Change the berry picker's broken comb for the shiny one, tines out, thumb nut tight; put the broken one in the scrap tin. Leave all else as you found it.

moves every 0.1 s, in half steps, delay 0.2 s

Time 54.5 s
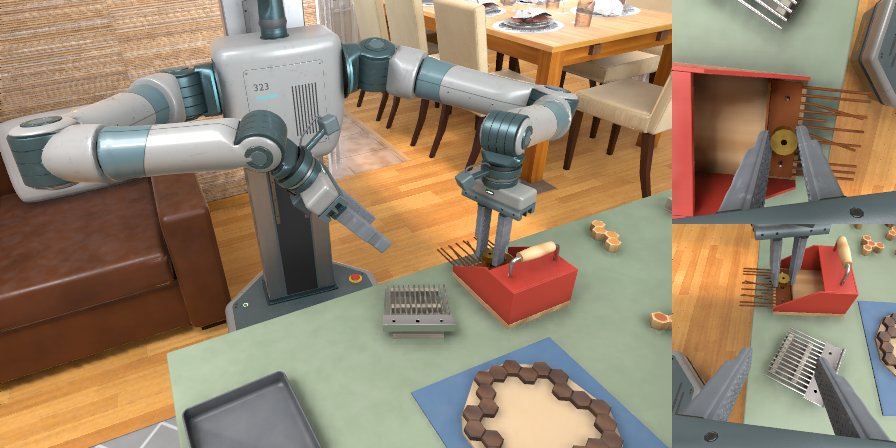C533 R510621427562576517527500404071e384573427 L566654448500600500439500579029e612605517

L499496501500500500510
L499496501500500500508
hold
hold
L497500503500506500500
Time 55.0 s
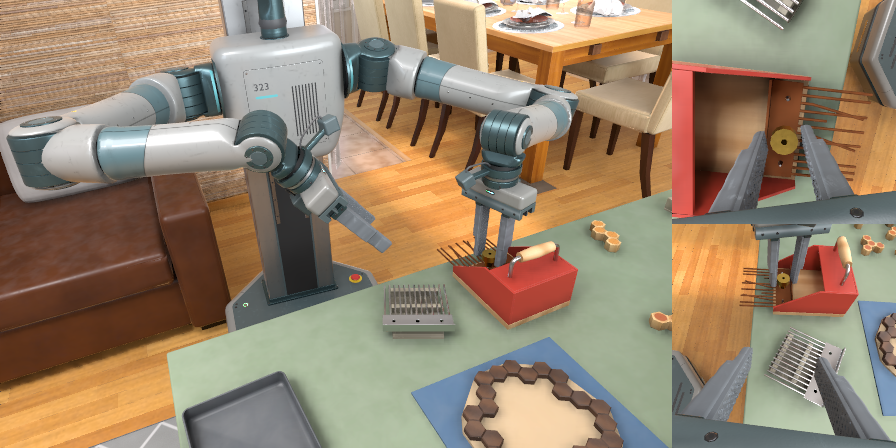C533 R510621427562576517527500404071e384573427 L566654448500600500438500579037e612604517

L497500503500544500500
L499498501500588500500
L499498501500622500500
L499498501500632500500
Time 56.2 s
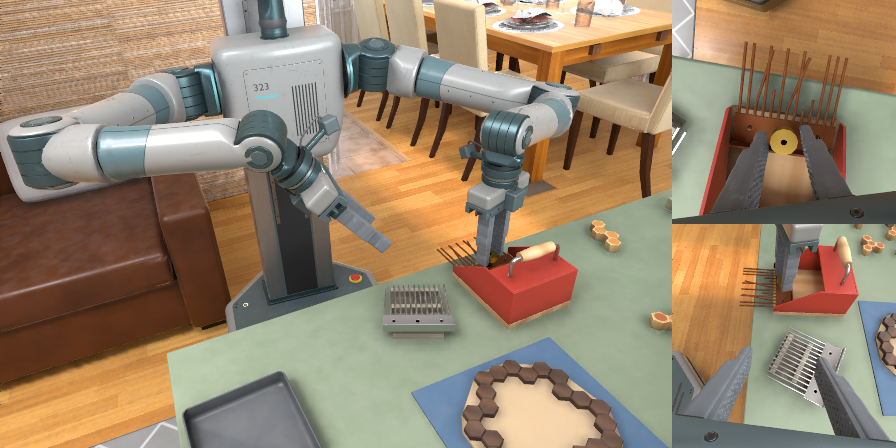C533 R510621427562576517527500404071e384573427 L566654448500600500582500557037e612602517

L499498501500636500500
L499498501500638500500
L499498501500638500500
L499498501500636500500
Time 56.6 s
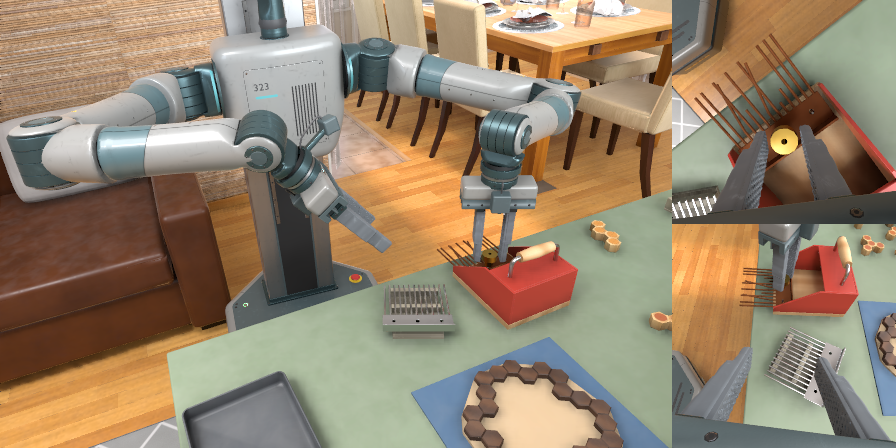C533 R510621427562576518527500404071e384573427 L566654448500600500598500479037e613601517

L499498501500636500500
L499498501500636500500
L499496501500636500500
L497498503500636500500e500490497
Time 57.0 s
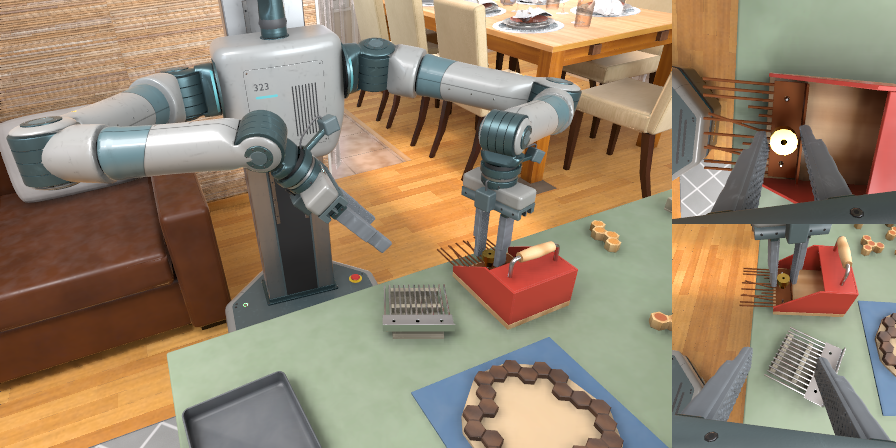C533 R510621427562576517527500404071e384573427 L566654448500600500551500414037e613600517

L497498503500636500500
L499498501500636500500
L499496501500636500500
L499498501500636500500
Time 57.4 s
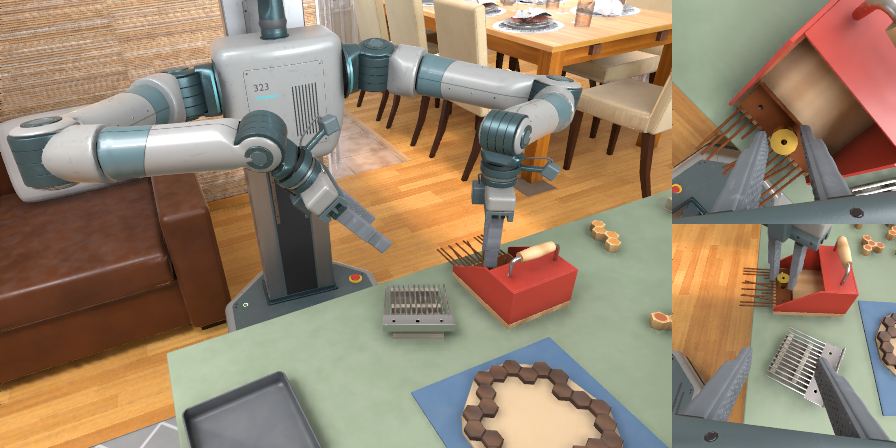C533 R510621427562576518527500404071e384573427 L566654448500600500472500404037e613599518

L499498501500636500500
L499498501500630500500
L499498501500592500500
L499498501
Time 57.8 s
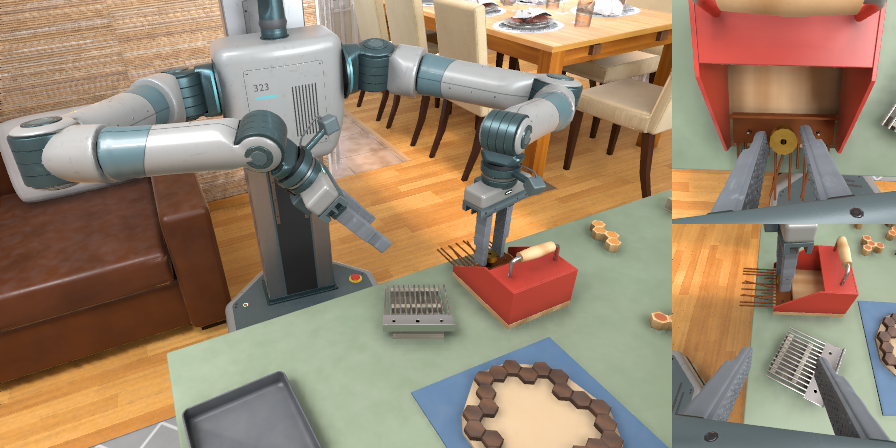C533 R510621427562576517527500404071e384573427 L566654448500600500411500454037e613598518

hold
hold
hold
L499498501500500500486
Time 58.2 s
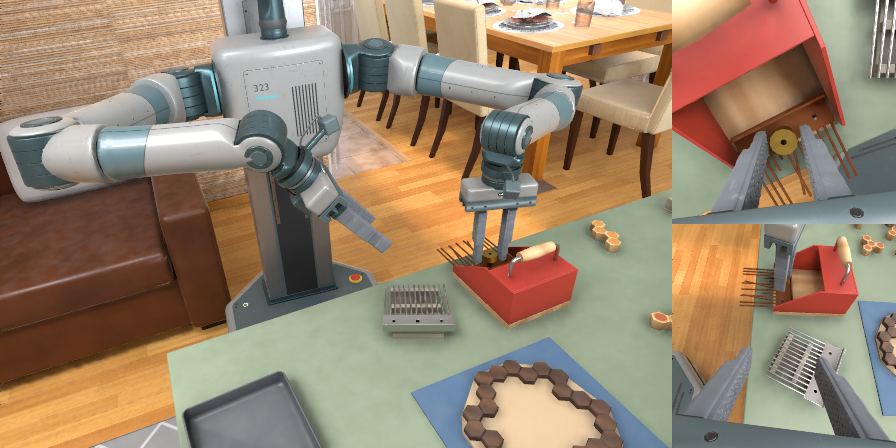C533 R510621427562576517527500404071e384573427 L566654448499600500400499493037e613598518

hold
hold
hold
L499498501499492499493
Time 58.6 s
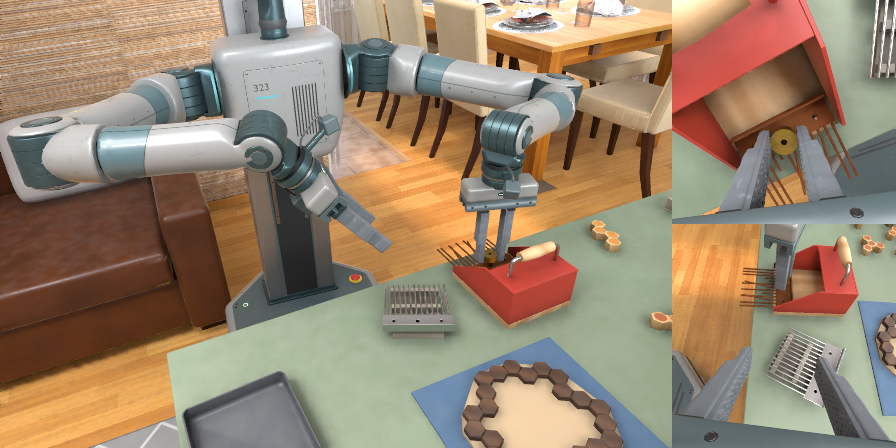C533 R510621427562576517527500404071e384573427 L566654448499600500400499493029e613598518

L499496501500456500504
L499496501500412500500e497496494
L499496501500380500500
L499496501500368500500
L499496501500364500500
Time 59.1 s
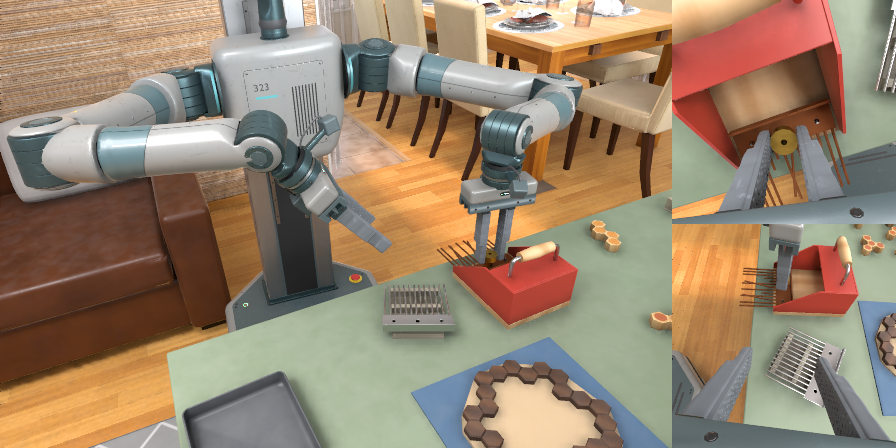C533 R510621427562576518527500404071e384573427 L566654448499600500404500471029e613598518

L499496501500364500500
L499496501500364500500
L499496501500364500500
L499496501500362500500
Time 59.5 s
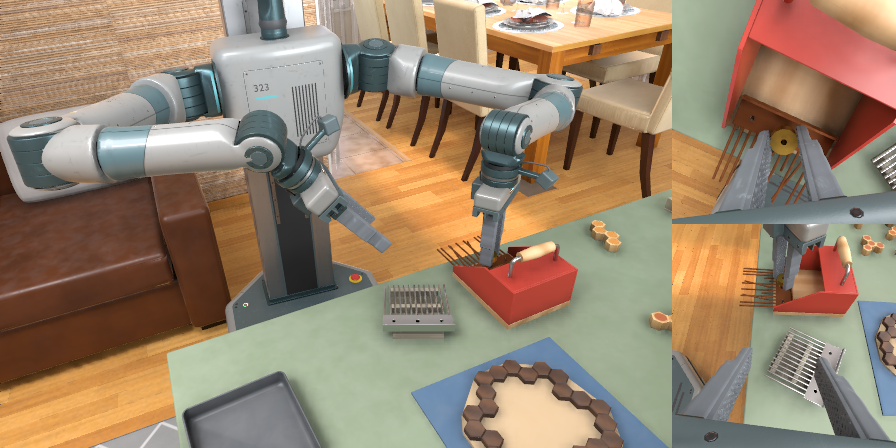C533 R510621427562576518527500404071e384573427 L566654448500600500454500411029e613599518

L499496501500362500500
L499496501500364500500
L499496501500364500500e496500493
L499496501500364500500
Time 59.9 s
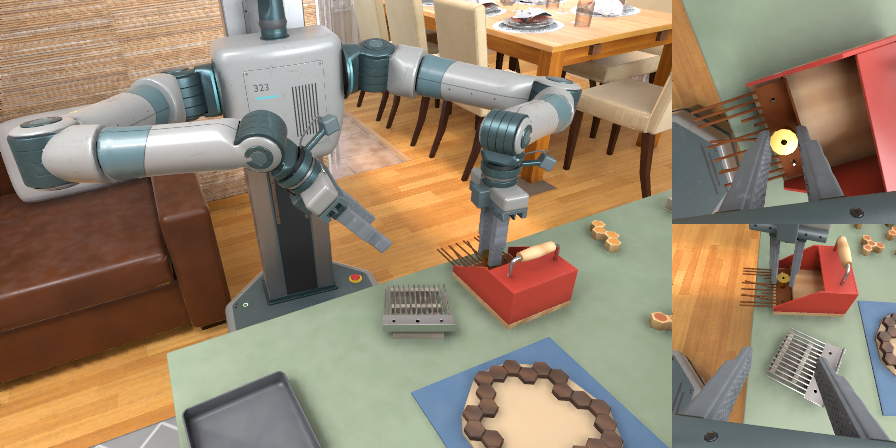C533 R510621427562576518527500404071e384573427 L566654448500600500534500406029e613600518

L499496501500364500500
L499496501500364500500
L499496501500364500500
L497496503500364500500
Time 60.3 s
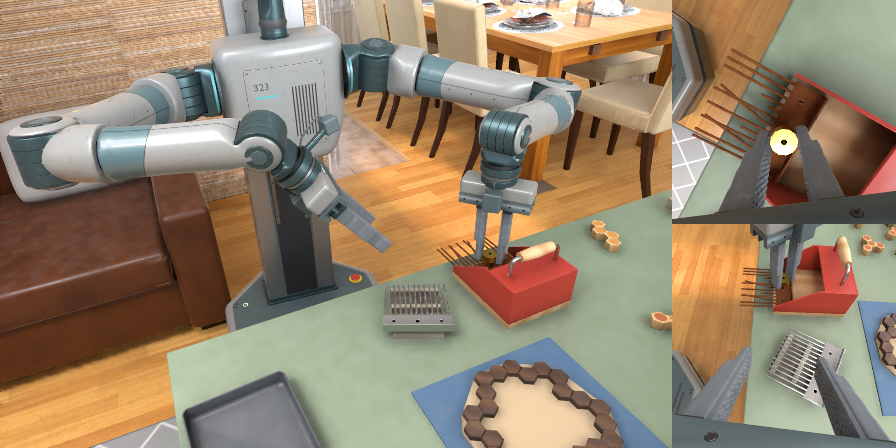C533 R510621427562576517527500404071e384573427 L566654448500600500592500460029e613600517

L497496503500364500500
L497496503500364500500
L497496503500364500500e499506499
L497496500500362500500
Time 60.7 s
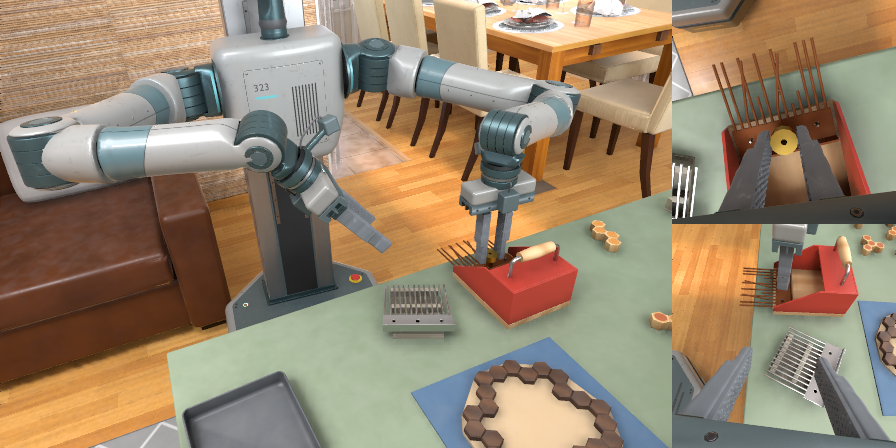C533 R510621427562576518527500404071e384573427 L567654448500600500592500539029e612602517

L497496500500362500500
L497496500500364500500
L499496501500364500500
L499496501500364500500
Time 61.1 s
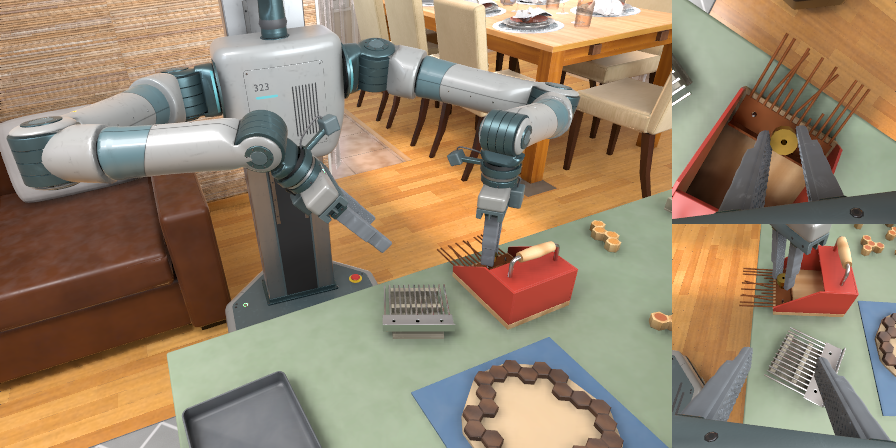C533 R510621427562576517527500404071e384573427 L566654448500600500534499594029e612603517

L499496501500370500500e499504499
L499498501500408500500
hold
hold
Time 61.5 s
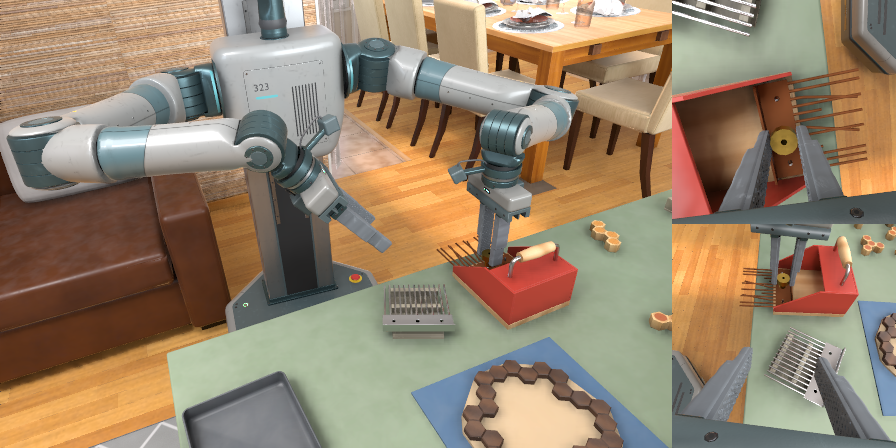C533 R510621427562576517527500404071e384573427 L566654448500600501456499590029e612605517

hold
hold
L499498501500500500510
L499498501500500500508
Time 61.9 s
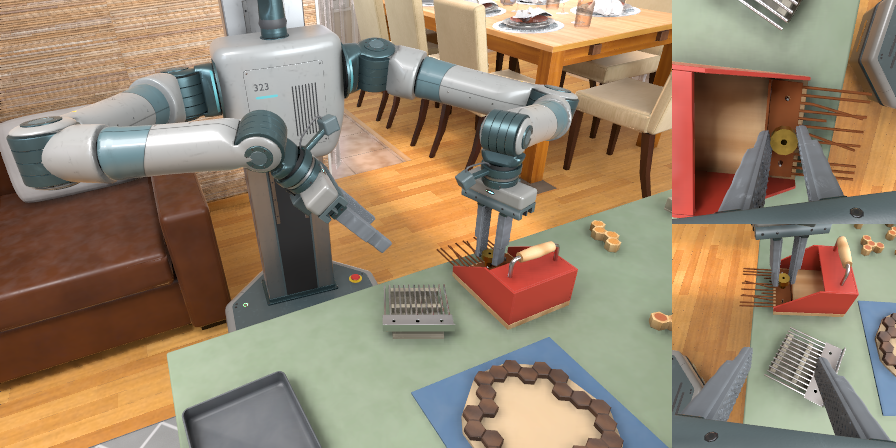C533 R510621427562576517527500404071e384573427 L566654448500600500439499579029e612604517

hold
hold
L499496501499508499500
L499496501499544499500
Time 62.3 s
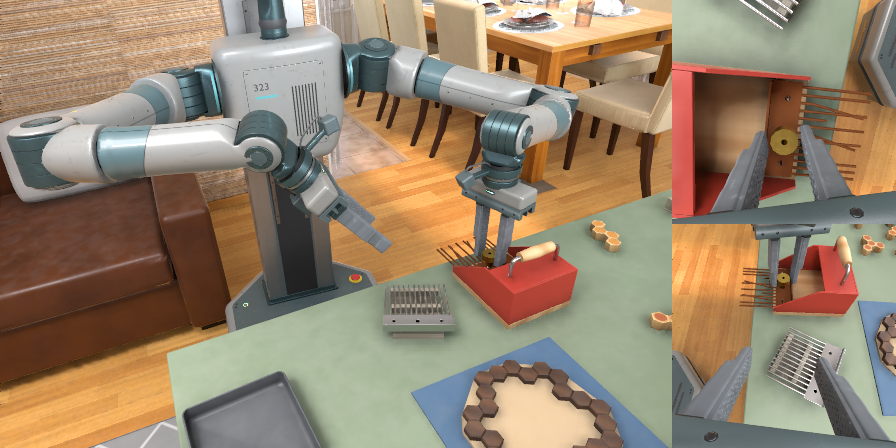C533 R510621427562576518527500404071e384573427 L566654448500600501439499579037e612604517

L499498501500588500500
L497498503500620500500
L499498501500632500500
L499498501500636500500
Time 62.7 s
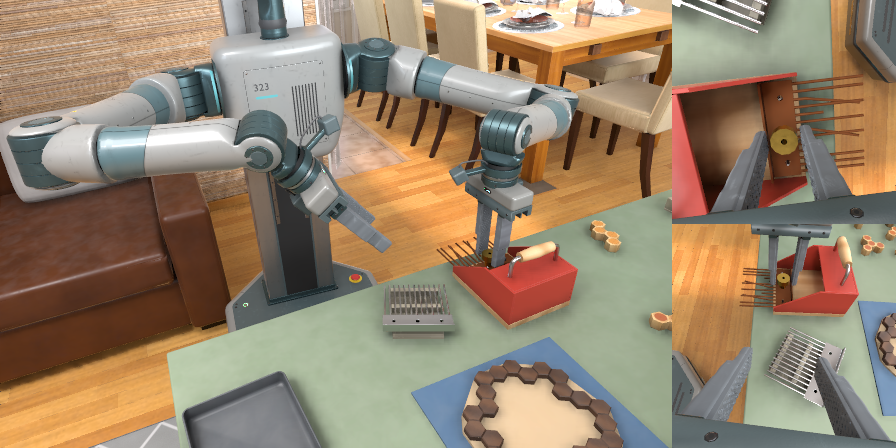C533 R510621427562576517527500404071e384573427 L566654448500600500466500594037e612604517

L499498501500636500500
L499498501500636500500
L499498501500636500500
L499498501500638500500e501488499
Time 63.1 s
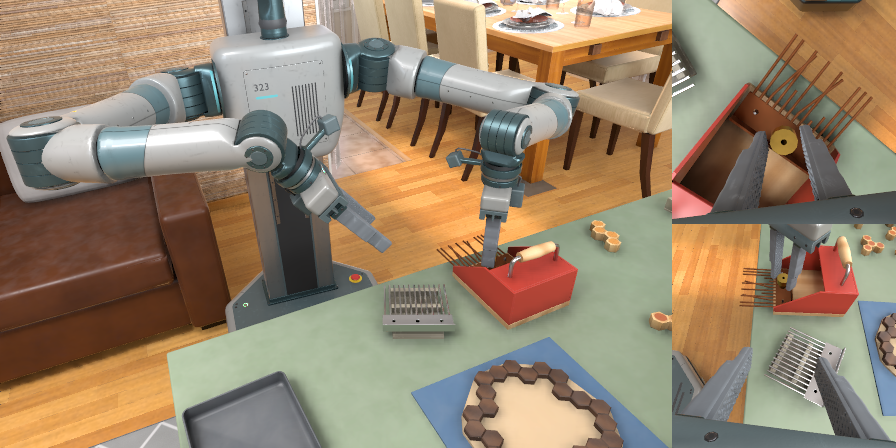C533 R510621427562576517527500404071e384573427 L566654448500600500545500589037e612603517

L499498501500638500500
L499496501499636501500
L499496501499636501500
L499498501500636500500
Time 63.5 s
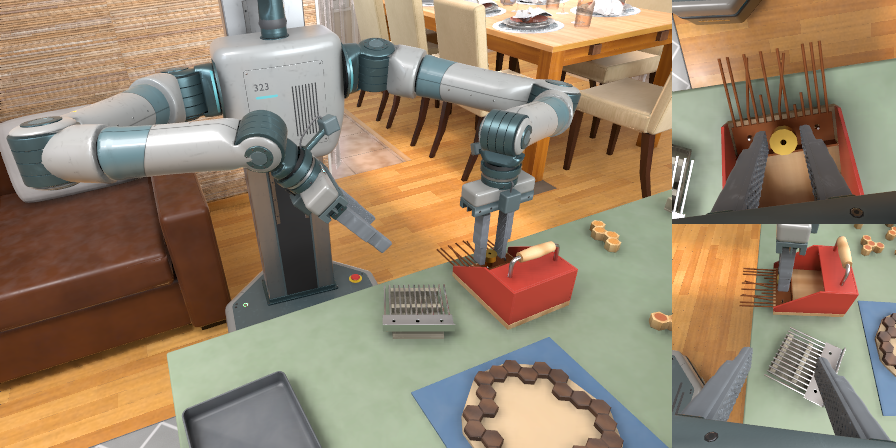C533 R510621427562576517527500404071e384573427 L566654448500600500596500528037e612601517

L499498501500636500500
L496498501500636500500
L497498500500636500500
L499498501500636500500
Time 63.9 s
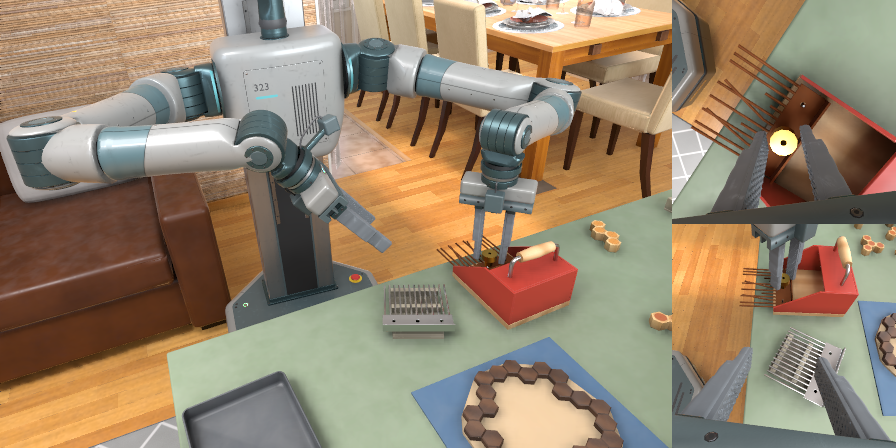C533 R510621427562576517527500404071e384573427 L566654448500600500586500450037e613601517

L499496501500636500500
L499496501500636500500e500490497
L499498501500638500500
L499498501500638500500
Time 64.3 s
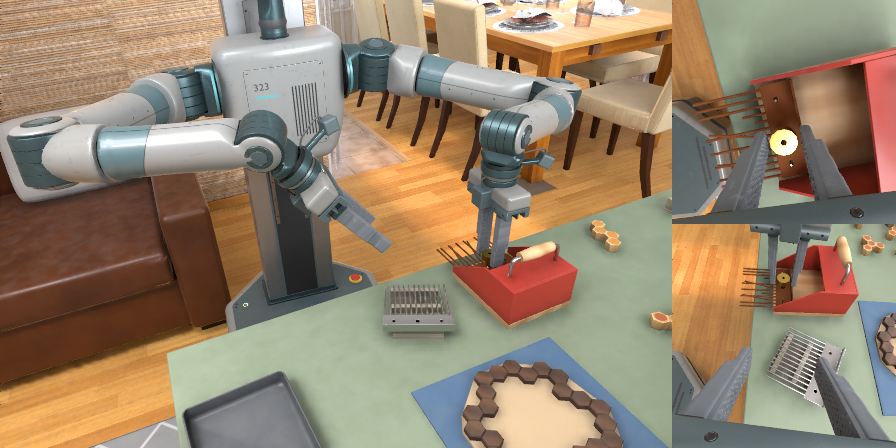C533 R510621427562576517527500404071e384573427 L566654448500600500523500403037e613600517

L499498501500636500500
L499498501500636500500
L499498501500636500500
L499498501500636500500
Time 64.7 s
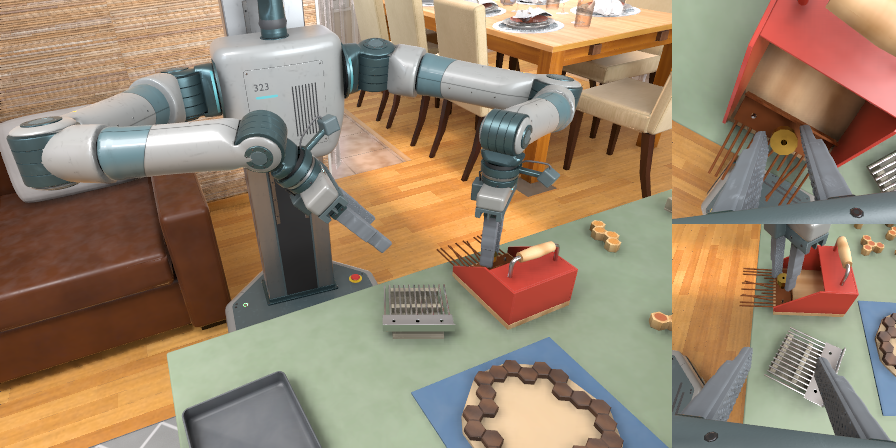C533 R510621427562576518527500404071e384573427 L566654448500600500444500417037e613599517

L499498501500628500500
L499498501500592500500
hold
hold
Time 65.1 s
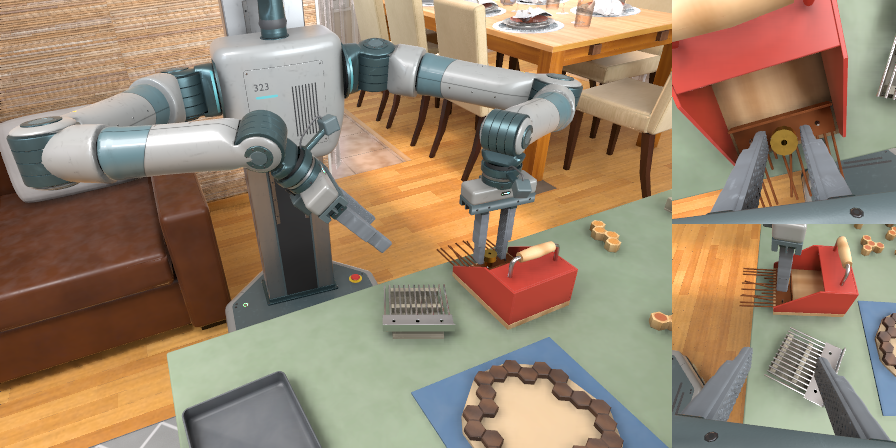C533 R510621427562576517527500404071e384573427 L566654448500600500402500481037e613598518

hold
hold
L499496501500500500486
hold
hold
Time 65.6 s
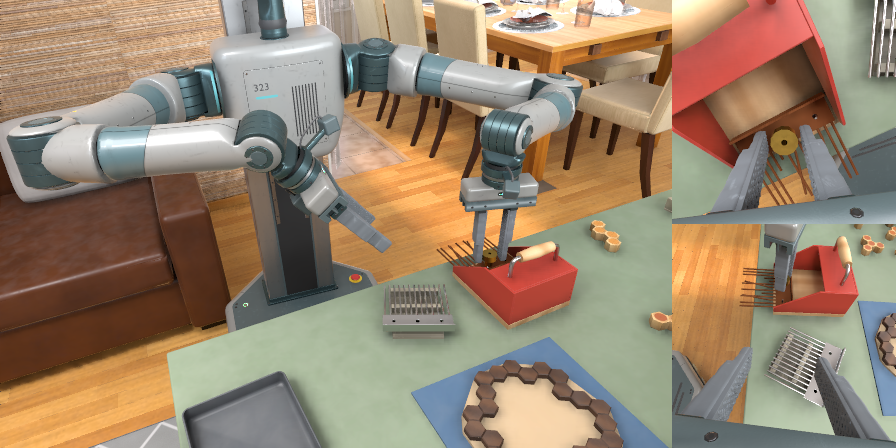C533 R510621427562576517527500404071e384573427 L566654448500600500400500494037e613598517

hold
L499498501499492499493
L499498501499454499504e499494496
L499498501500412500500
L499498501500380500500
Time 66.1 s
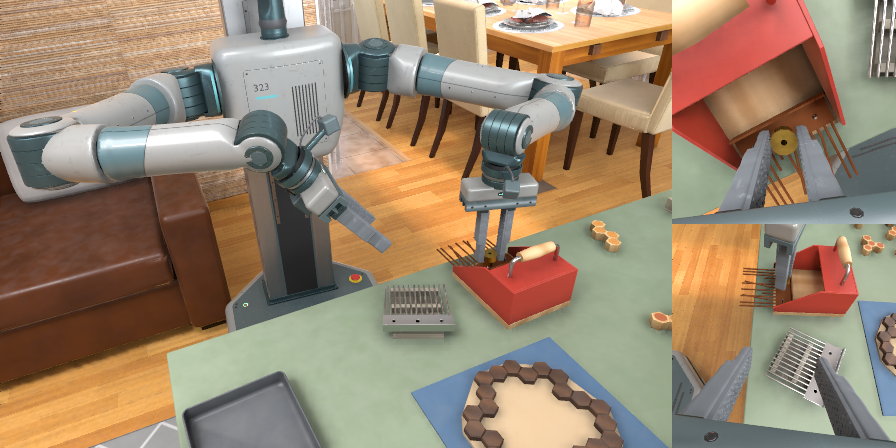C533 R510621427562576518527500404071e384573427 L566654448500600500400500493029e613598517

L499498501500368500500
L499498501500364500500
L499498501500364500500
L499498501500364500500
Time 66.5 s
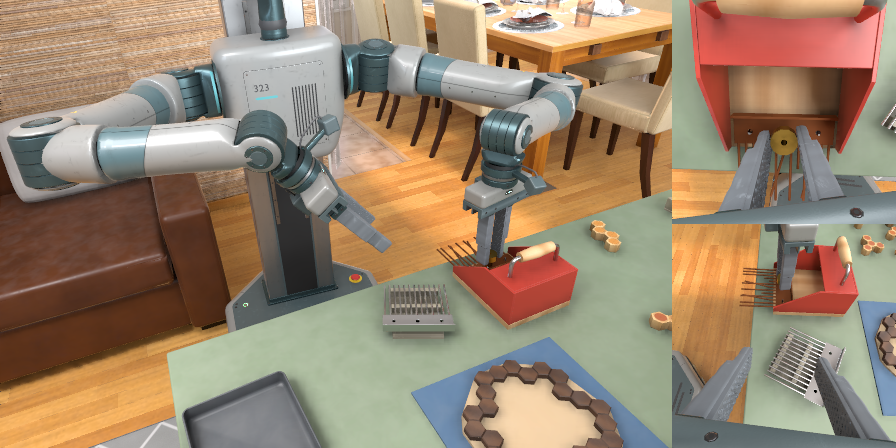C533 R510621427562576517527500404071e384573427 L566654448500600500422500437029e613598518

L499496501500364500500
L499498501500362500500
L499498501500362500500
L499498501500364500500e496500493
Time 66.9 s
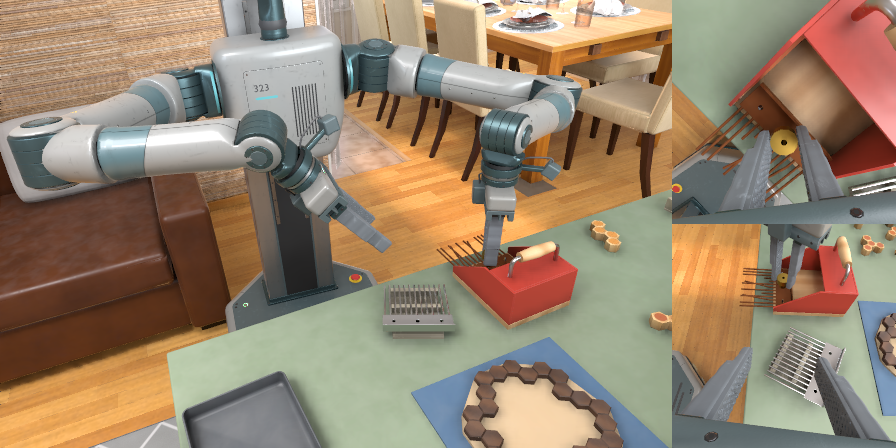C533 R510621427562576517527500404071e384573427 L566654448500600500492500400029e613599518

L499498501500364500500
L499496501500364500500
L499496501500362500500
L499498501500364500500
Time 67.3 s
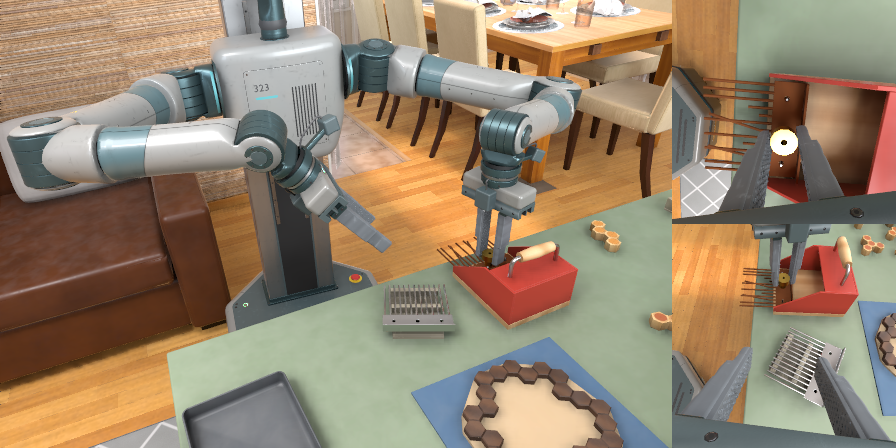C533 R510621427562576517527500404071e384573427 L566654448500600500568500426029e613600517

L499498501500364500500
L499498501500364500500
L499498501500362500500
L499496501500362500500
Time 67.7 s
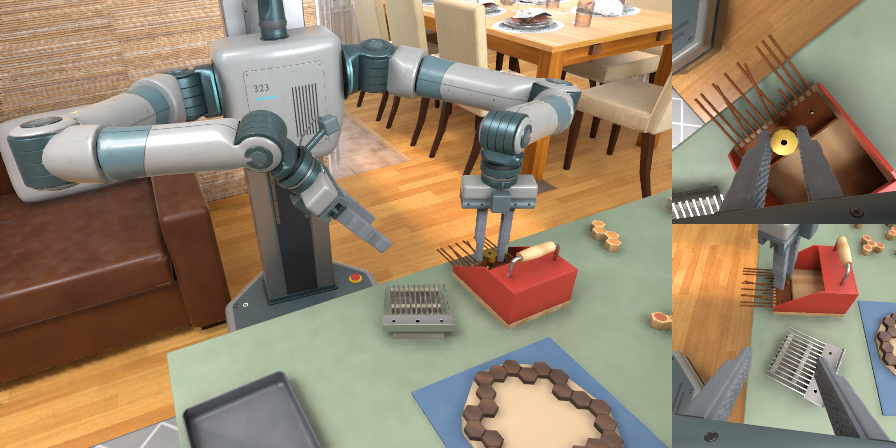C533 R510621427562576517527500404071e384573427 L566654448500600500600500499029e613601517

L499496501500364500500
L499498501500364500500e499502499
L499498501500364500500
L499498501500364500500
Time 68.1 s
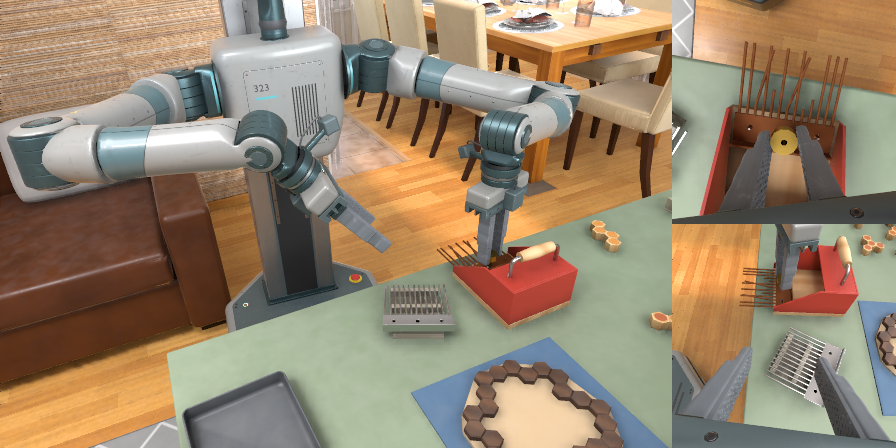C533 R510621427562576518527500404071e384573427 L566654448500600500569500572029e612603517

L499498501500364500500
L499498501500364500500
L499496501500370500500
L499492501500408500500
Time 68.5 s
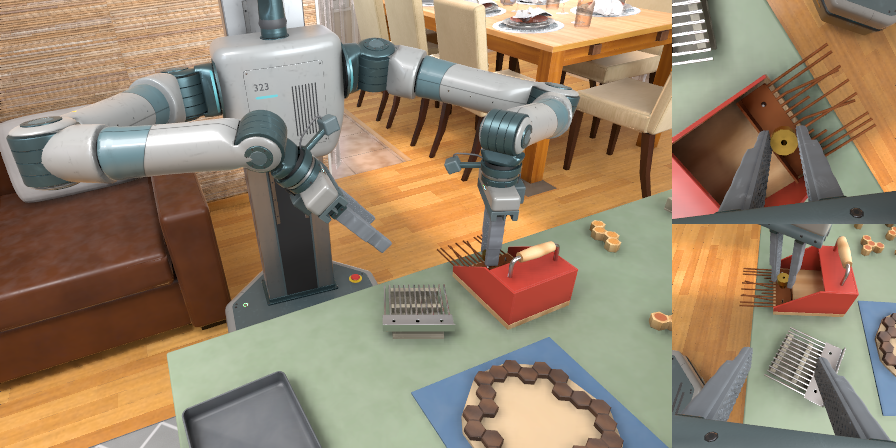C533 R510621427562576518527500404071e384573427 L566654448500600500495500600029e612603517

L499488501500452500500
L499480501e500484494
L499474501e503476497
L499474501e503472497
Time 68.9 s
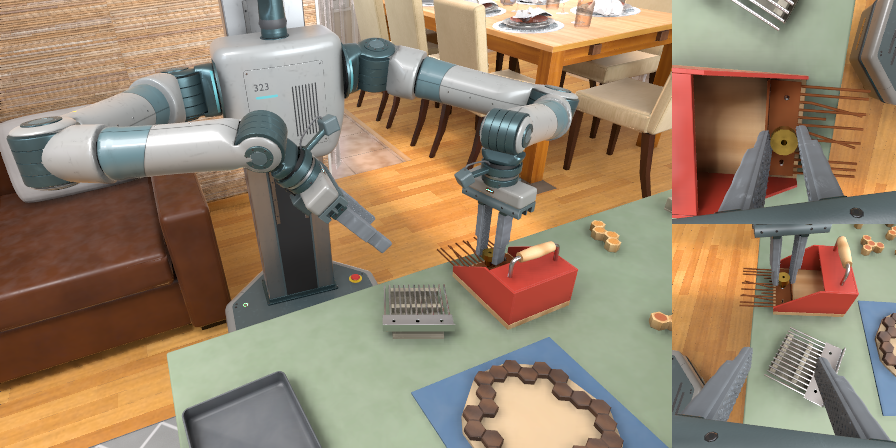C533 R510621427562576518527500404071e384573427 L566653448500600500439500580029e612604517

L497478503e502474496
Le500480494
hold
hold
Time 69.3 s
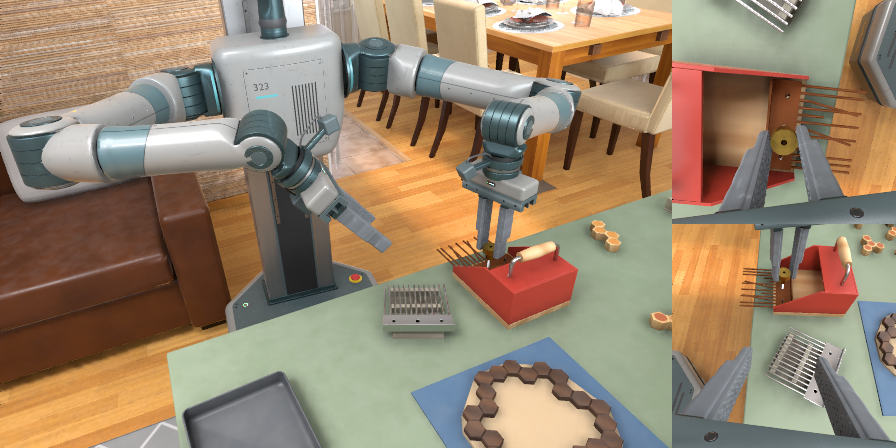C533 R510621427562576517527500404071e384573427 L566649448500600500438500579029e613600517

hold
hold
R511502506500500500490 L500492503497502500500
R525508509500498500481 L503484506493506498500
R552516517500496500500 L508470512486512500500
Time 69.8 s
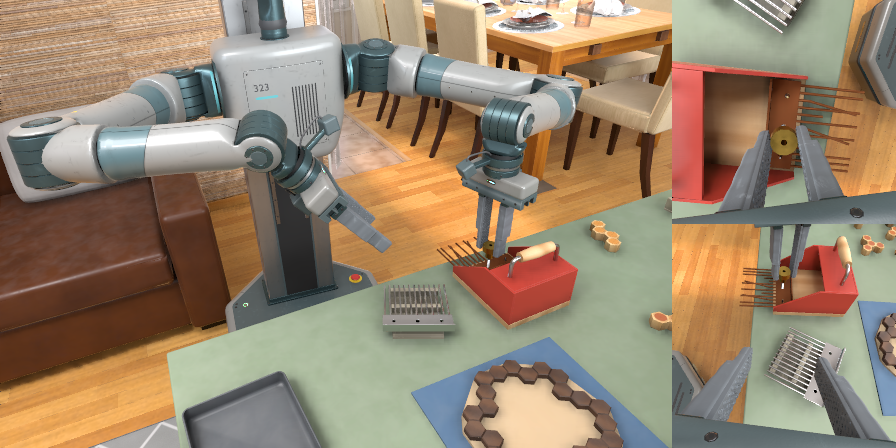C533 R510621427562576517527500404071e384573427 L566649448500600500438500579029e613598517

R576522522500494500492 L512458519480516499500
R602526530500492500500 L520448525473522501500
R621528535500492500496e627514496 L529446528470526500500
R630528537500492500500 L537452531469528499500
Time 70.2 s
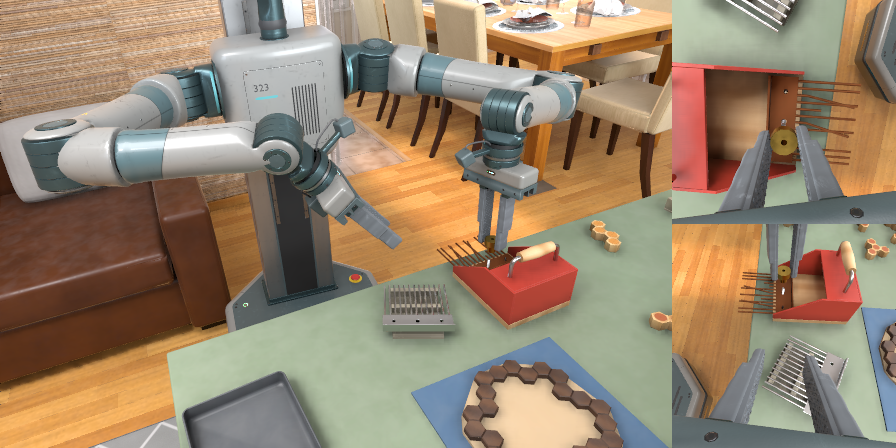C533 R520624430561577519530501404044e396575425 L568644450500600491444507583029e617596524

R633530537499492499500 L547460533468528498500
R629536535499492499500 L554470534468528495500
R625542534499492499500 L558474536466526493500
R612544529499492499500 L560478537465526492500
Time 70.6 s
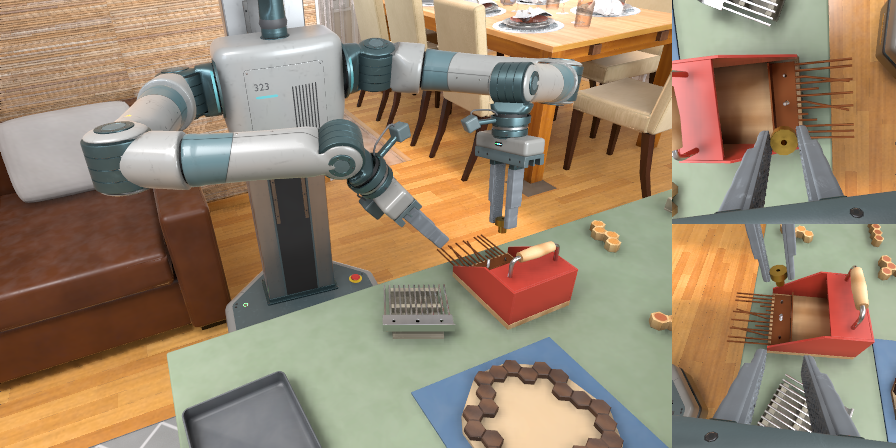C533 R542630435560577523535501406040e420578426 L575636455498596473459524588029e623594544

R595546526499494499500 L561478536465526492500
R569538518 L562478537466526490500
R545530510499498499500 L561476536466524488500
R523516504 L556478533469522488500
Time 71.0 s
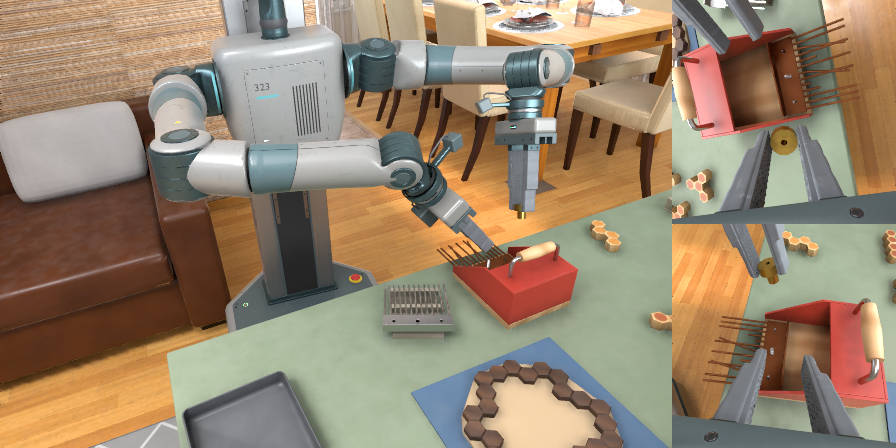C533 R560637440558577526539501408040e435583429 L585633460496590456472541587029e625592563

R507506502 L547480530472520488500
L536484524479514492500
L525488518486510494500
L512492510492504497500
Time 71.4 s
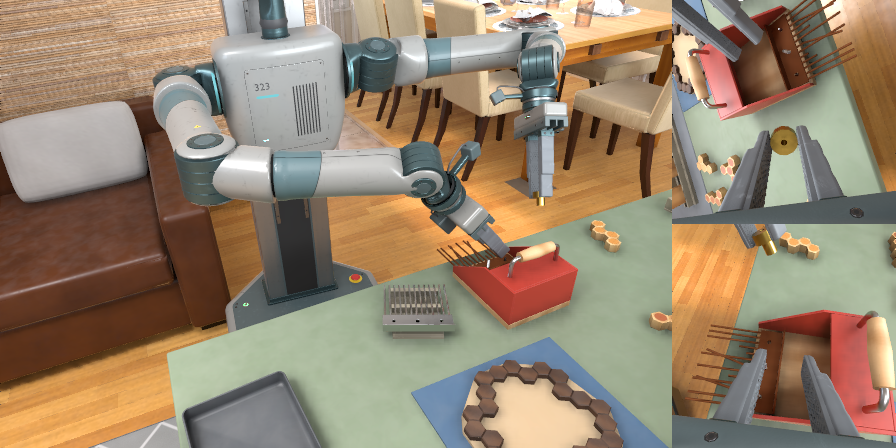C533 R566641441558577526540500408040e442587431 L595630465495581441487558580029e623586586

hold
hold
hold
hold
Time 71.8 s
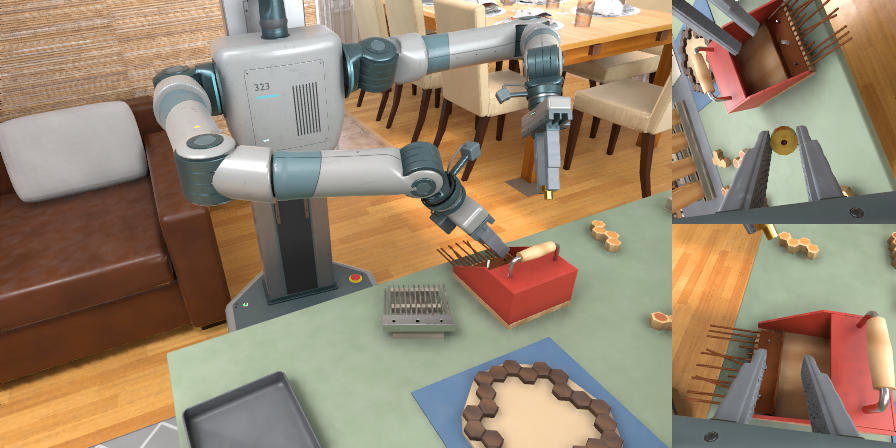C533 R566641441559577526540500408040e442587431 L599629467494576436492564577029e621583594

hold
R497496503 L497496500
R494494503
hold
L496498501
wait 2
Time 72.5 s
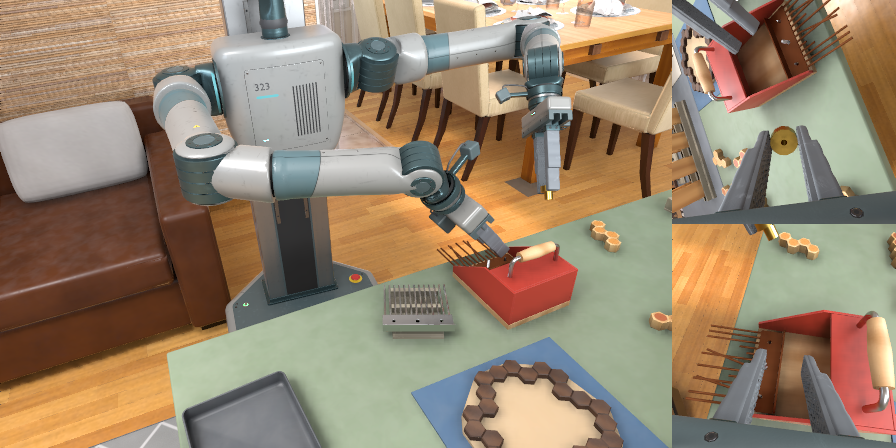C533 R566641441559577526540500408040e441586431 L599629467494576436492564577029e621583593

hold
R501504504499500499485
R505512506499500499471
R512526510
R517536512
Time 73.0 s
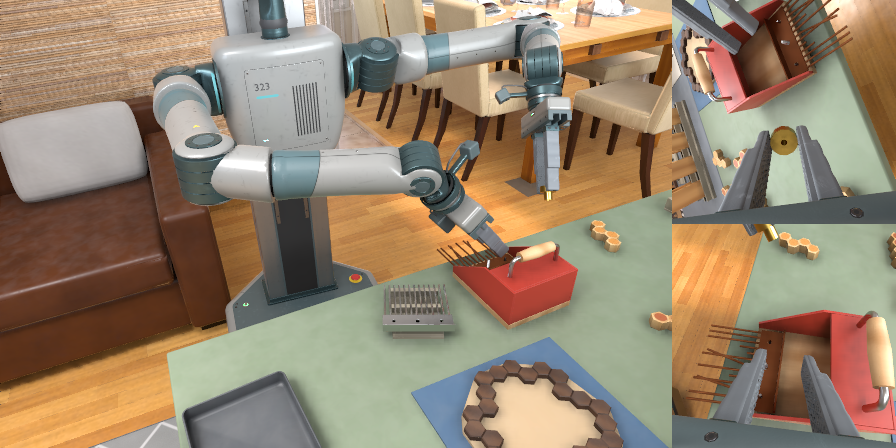C533 R566641441559577526540500408039e441586431 L598629467494576436492564577029e621583593

R519542512
R517542512500502500500
R511538509
R504532504
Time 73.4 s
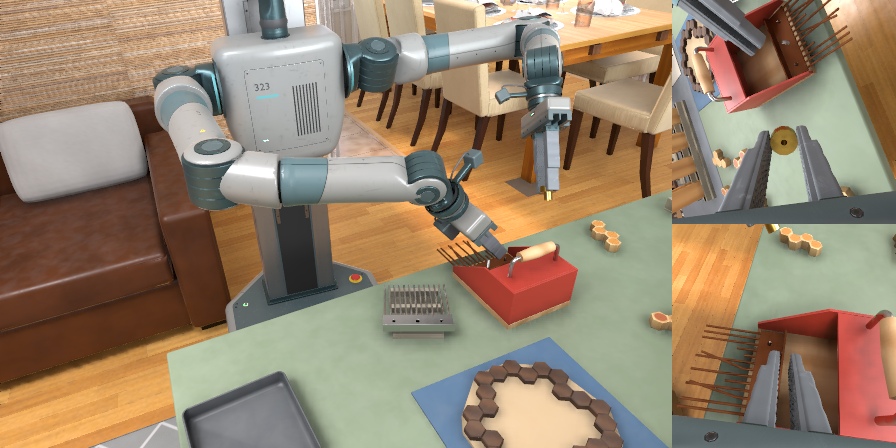C533 R569647443559577526540500408011e444590432 L598629467494576436492564577029e621583593

R500528503
R499524501
R499520501
R497512500
